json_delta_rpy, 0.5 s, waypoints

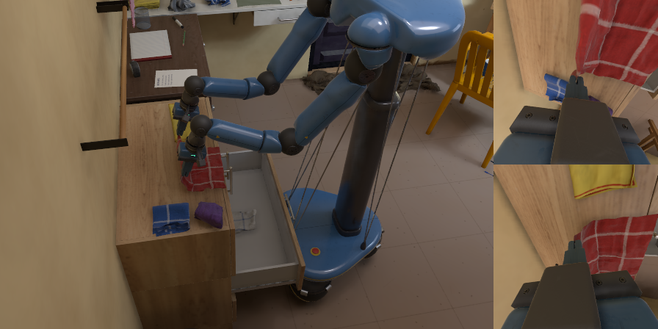R 656 -79 925, 32 0 -95, -95 -1 -32, 1. L 653 136 910, 32 0 -95, -95 0 -32, 2. Base. Camera 643 1333 2124, -13 -70 -71, -98 17 1

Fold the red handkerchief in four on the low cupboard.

{"right": {"position": {"x": -50.8, "y": 0.1, "z": 1.3}, "rotation": {"roll": 0.2, "pitch": -5.3, "yaw": -0.4}}, "left": {"position": {"x": -42.8, "y": -0.1, "z": 0.7}, "rotation": {"roll": 0.0, "pitch": -5.3, "yaw": 0.0}, "grip": 0.00}, "base": {"forward": 0.1, "left": -0.1, "turn_left": 0.0}}
